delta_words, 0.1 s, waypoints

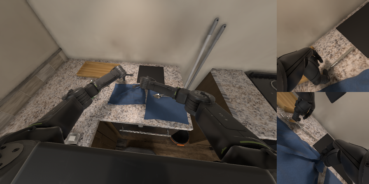R 29 595 498, -1 99 15, -5 -15 99, 0, tips 14 45 100, 18 50 106, 4 46 105, -10 41 103, -24 43 92. L -124 589 571, -1 100 7, 11 7 -99, 13, tips 14 -21 91, 14 -58 92, 5 -37 62, -8 -34 55, -18 -33 50. Base. Head 6 54. Camera 1541, 0 81 58, 100 0 0

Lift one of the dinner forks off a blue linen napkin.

R up 1 ccw 1t503519488i498478489m500491495r500500500l500501500 L left 67 up 54 near 42 tipaway 4 cw 6 open 6t499505500i499495500m500500500l500500500 B501500500 E499500
